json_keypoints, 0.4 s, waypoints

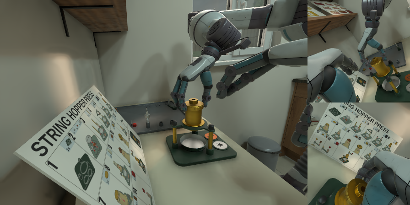R 594 -29 181, 0 1 -100, 99 16 0, 60, tips 21 17 153, 34 98 154, 9 98 155. L 536 192 234, 26 -36 -90, -51 73 -44, 119, tips 21 14 152, 30 -130 154, 6 -130 154. Base. Camera 742 435 344, -1 -95 -30, -100 4 -7
{"right": {"points": [594.6, -30.3, 300.5, 554.6, -35.4, 180.6, 634.0, -22.8, 180.5], "thumb": [20.9, 17.1, 152.9], "index": [33.6, 98.2, 154.5], "middle": [8.9, 97.8, 154.7]}, "left": {"points": [504.7, 235.3, 341.2, 499.9, 242.8, 202.8, 571.3, 140.8, 264.6], "thumb": [21.4, 13.6, 151.9], "index": [29.9, -129.7, 153.6], "middle": [5.8, -130.3, 154.4]}, "base": [0.0, 0.0, 0.000]}

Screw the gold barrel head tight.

{"right": {"points": [593.0, -28.4, 300.8, 565.4, -12.3, 180.6, 622.3, -44.9, 181.0], "thumb": [22.2, 31.7, 151.2], "index": [32.8, 90.5, 153.7], "middle": [8.8, 90.1, 152.6]}, "left": {"points": [505.6, 234.7, 341.8, 499.9, 243.1, 203.5, 571.7, 140.7, 264.2], "thumb": [21.3, 13.5, 151.9], "index": [30.0, -129.6, 153.6], "middle": [5.8, -130.1, 154.5]}, "base": [-0.5, -0.3, 0.000]}
